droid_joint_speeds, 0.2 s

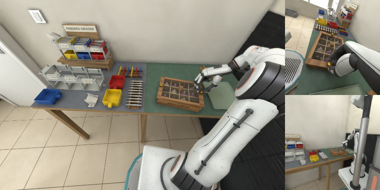R joints 30 28 81 -3 112 -139, 544 -151 91, -23 8 -97, 33 94 0, 11, tips 20 50 176, 34 83 178, 9 82 173, -15 61 79, -31 60 72. Torso joints 373. Base. Camera 16 167 614, 63 10 -77, 16 -99 0

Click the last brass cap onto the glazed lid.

[-0.02, 0.10, -0.15, -0.12, 0.18, 0.04, 1.00, 0.005, 0.005, 0.000, 0.000, -0.005, 0.000, 0.000, -0.010, -0.001, 0.000, 0.000, 0.000, 0.000, 0.000, 0.000, 0.000, 0.000, 0.000, 0.00]
